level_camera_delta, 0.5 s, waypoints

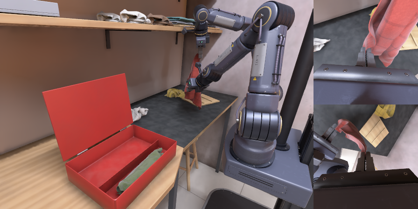R 251 115 1035, 17 92 35, 14 -38 92, 2. L 197 305 990, -31 60 74, 93 5 35, 2. Base. Camera 471, 1 38 93, 100 -2 0

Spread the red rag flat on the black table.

R505506491488467500499 L479460452463519496503 B500500500
